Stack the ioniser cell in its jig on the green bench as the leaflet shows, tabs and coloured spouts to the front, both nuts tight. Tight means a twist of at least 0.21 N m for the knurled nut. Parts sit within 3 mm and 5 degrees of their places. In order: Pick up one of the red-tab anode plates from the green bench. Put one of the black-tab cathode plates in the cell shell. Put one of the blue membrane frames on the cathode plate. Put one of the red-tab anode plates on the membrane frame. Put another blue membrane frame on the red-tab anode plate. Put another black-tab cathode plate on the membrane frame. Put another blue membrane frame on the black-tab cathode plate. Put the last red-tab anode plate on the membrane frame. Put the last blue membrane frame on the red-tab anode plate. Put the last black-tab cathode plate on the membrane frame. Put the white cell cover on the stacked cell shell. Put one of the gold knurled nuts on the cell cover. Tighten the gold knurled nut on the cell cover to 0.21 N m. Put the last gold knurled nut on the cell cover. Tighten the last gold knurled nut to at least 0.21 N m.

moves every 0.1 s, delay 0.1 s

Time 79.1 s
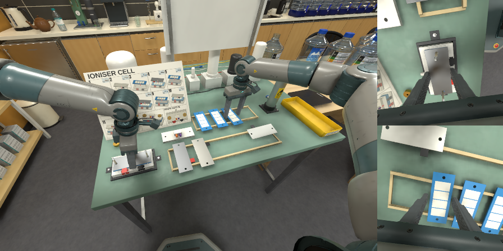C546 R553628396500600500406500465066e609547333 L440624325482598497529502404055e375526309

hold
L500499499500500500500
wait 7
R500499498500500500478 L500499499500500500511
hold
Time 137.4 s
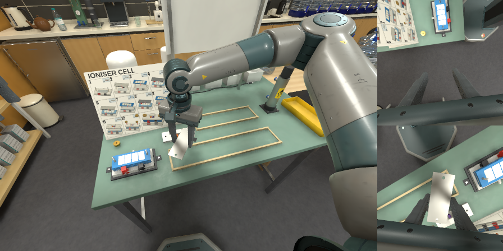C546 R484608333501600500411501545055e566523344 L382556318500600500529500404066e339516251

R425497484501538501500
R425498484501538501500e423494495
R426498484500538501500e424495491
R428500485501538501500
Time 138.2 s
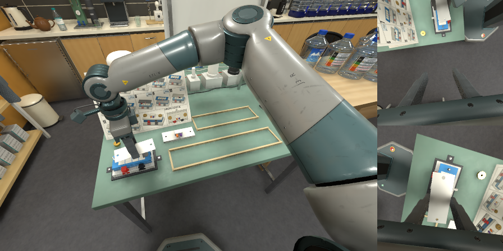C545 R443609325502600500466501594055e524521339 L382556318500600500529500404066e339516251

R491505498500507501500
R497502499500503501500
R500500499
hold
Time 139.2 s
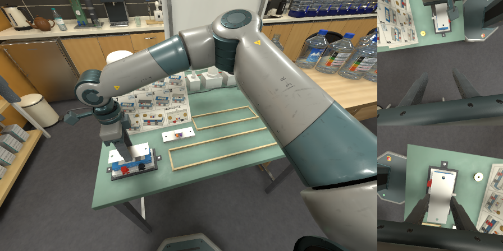C545 R440611324501600500472500596055e521522338 L382556318500600500529500404066e339516251

R501507500
R501506500498500499500
R501505500493500498500
R501504500490500497500
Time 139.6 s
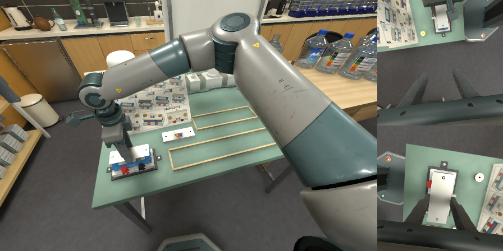C545 R440614325500600500472500596055e521524339 L382556318500600500529500404066e339516251

R500504501488500497500
R501505501488500497500
R501506500
R501507501
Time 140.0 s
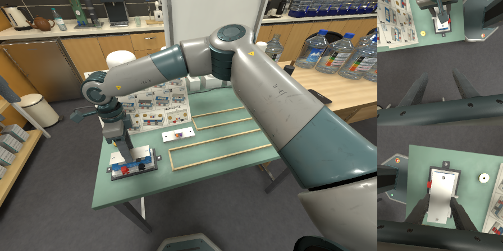C545 R440615325504599488472512595055e521529340 L382556318500600500529500404066e339516251

R500507500500500500500
R500506500505500501500
R501506499509500503500
R501505499512500504500
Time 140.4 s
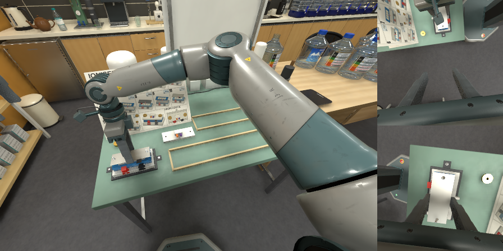C545 R440618325504599486472515595055e520532340 L382556318500600500529500404066e339516251

R502504499512500504500
R501504498510500503500
R501504498507500502500
R501503498
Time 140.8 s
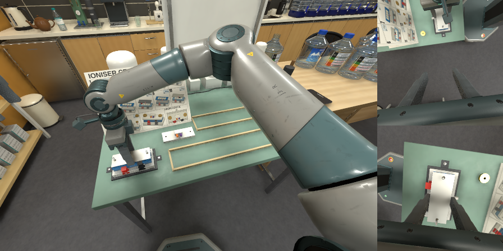C545 R440619325501600498472502596055e520528340 L382556318500600500529500404066e339516251

hold
hold
hold
R501500499500500500513
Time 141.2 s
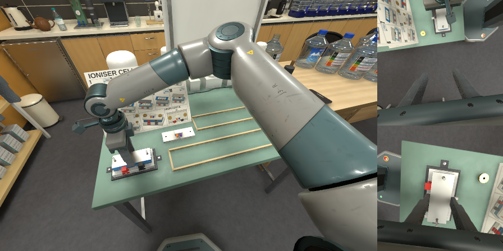C545 R440620325500600500472500596055e520528339 L382556318500600500529500404066e339516251

hold
hold
hold
R501496499
R502488499
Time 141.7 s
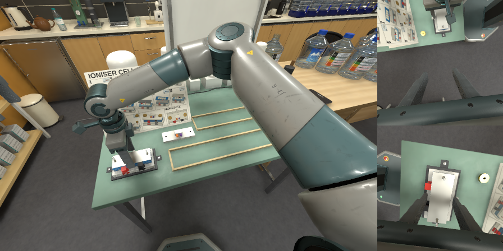C546 R440620325500600500472500596068e520528339 L382556318500600500529500404066e339516251

R506479501e504486498
R517472504
R531471509
R547480515
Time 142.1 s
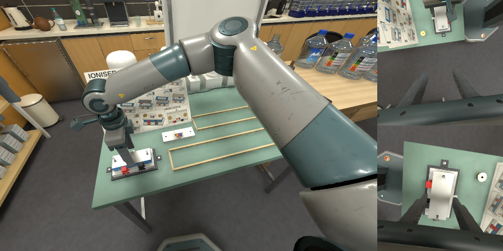C546 R441616325500600500472500596068e522524339 L383556318500600500529500404066e339516251

R558491519
R563501524
R562506530
R558509537
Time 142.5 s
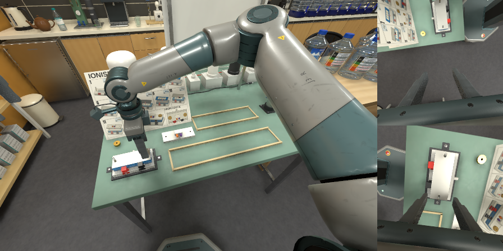C545 R456612330499600500472500596068e538521342 L383556318500600500529500404066e339516251

R553511544e551511506
R546511551e544512504
R540511555
R534512556
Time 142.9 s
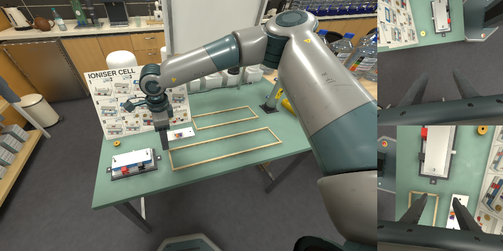C546 R472615343500600500472500596068e554523344 L382556318500600500529500404066e339516251

R528512552501499500500
R522514541
R515514528
R509510515
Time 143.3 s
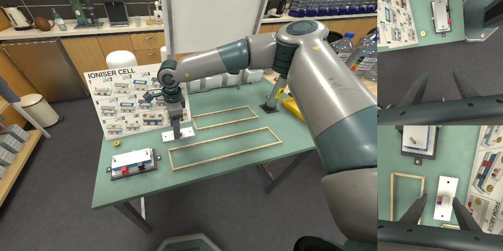C546 R481618359500600500471500596068e562528345 L382555318500600500529500404066e338516251

hold
hold
hold
hold
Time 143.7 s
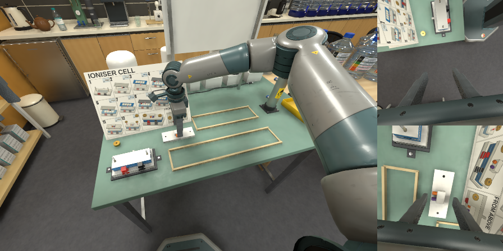C546 R483621363500600500471500596068e564530346 L382555318500600500529500404066e338516251

R500506500500501500500
R500513500
R500519500
R500521500
R500519499
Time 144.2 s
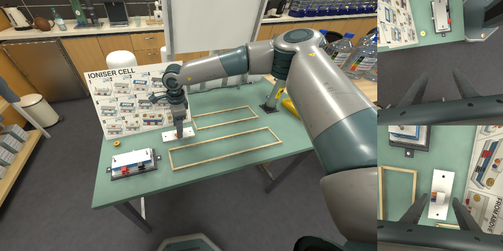C546 R483625363500600500472500596068e563533346 L382555318500600500529500404066e338516251

R501515499
R501509499
R501504499500500500500
R501501499
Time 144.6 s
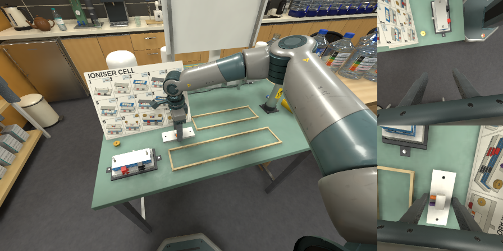C546 R483630363500600500472500596068e562536347 L382555318500600500529500404066e338516251

hold
hold
R501499499500500500478
hold
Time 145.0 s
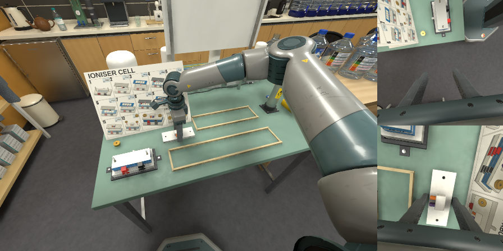C546 R483630363500600500472500596060e562536347 L382555318500600500529500404066e338516251

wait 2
R501498500
R501489500
R500478499
R498461497e499476496
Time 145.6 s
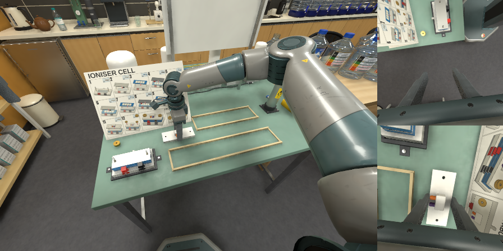C546 R483630363500600500472500596057e562536347 L382555318500600500529500404066e338516251

R494449493
R484444483
R472447474
R461460463
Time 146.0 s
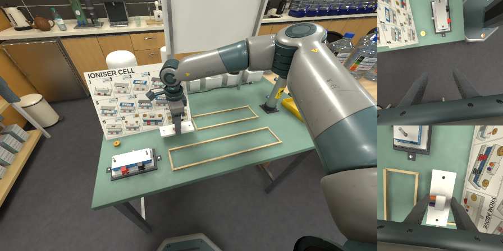C546 R480615361500600500472500596057e560525345 L382555318500600500529500404066e338516251

R453474456
R448485452
R446492450e445491494
R445495449e443493492
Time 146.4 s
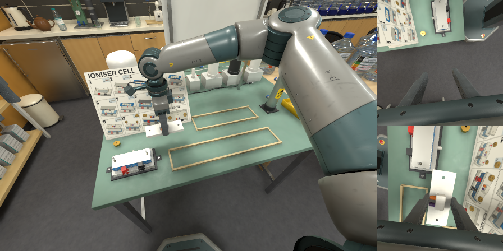C546 R466607348501600500472500596057e547520343 L382556318500600500529500404066e339516251

R445497449e442495490
R447499450e443497488
R451501453
R461505463
